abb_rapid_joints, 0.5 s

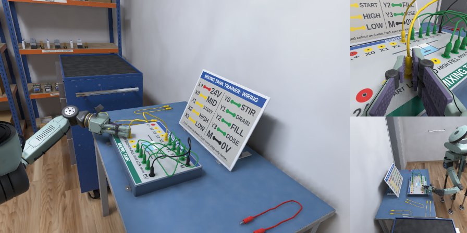R joints -96 52 68 98 56 73 63, 696 201 83, 58 -80 -16, -81 -59 1, 11. Torso joints 581. Base. Camera 219 -511 560, 67 61 -43, 69 -72 6
MoveAbsJ [-95.9,51.7,68.2,98.2,56.0,73.0,62.7], vmax, fine, tool0;
g_MoveTo 10.7;
Set_torso [581.0];
Set_base [0.0,0.0,0.0];

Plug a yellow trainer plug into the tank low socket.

MoveAbsJ [-95.9,51.6,68.9,97.7,57.0,73.5,63.1], vmax, fine, tool0;
g_MoveTo 0.0;
Set_torso [580.1];
Set_base [-0.1,0.0,0.0];
